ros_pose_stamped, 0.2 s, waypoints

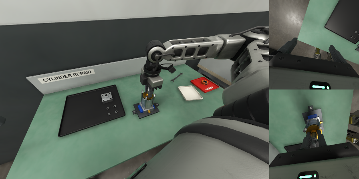R 331 -272 143, 0 0 -100, -98 21 0, 23. L 395 257 253, 0 0 -100, 0 -100 0, 110. Base. Head -33 45. Camera 108 -44 477, 59 -39 -71, -54 -84 0
right_pose: {position: {x: 0.3305, y: -0.2722, z: 0.1427}, orientation: {x: 0.627, y: -0.779, z: 0.000, w: 0.001}}
right_gripper: {position: 0.0232}
left_pose: {position: {x: 0.3949, y: 0.2567, z: 0.2528}, orientation: {x: 1.000, y: 0.000, z: 0.000, w: 0.000}}
left_gripper: {position: 0.1100}
base: {forward: 0.0000, left: 0.0000, turn_left: 0.000}
head: {pan: -0.575, tilt: 0.784}

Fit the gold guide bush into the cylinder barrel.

right_pose: {position: {x: 0.3305, y: -0.2722, z: 0.1377}, orientation: {x: 0.627, y: -0.779, z: 0.001, w: 0.000}}
right_gripper: {position: 0.0004}
left_pose: {position: {x: 0.3949, y: 0.2568, z: 0.2528}, orientation: {x: 1.000, y: 0.000, z: 0.000, w: 0.000}}
head: {pan: -0.573, tilt: 0.784}
